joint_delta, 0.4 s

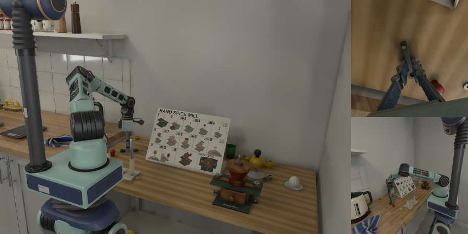R joints -49 68 -51 81 58 59 43, 581 188 21, 0 0 -100, -85 -53 0, 13. Torso joints 439. Base. Camera -758 -688 706, 88 38 -29, 41 -91 3

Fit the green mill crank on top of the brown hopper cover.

R472433458571480522469487 T501 B500500500
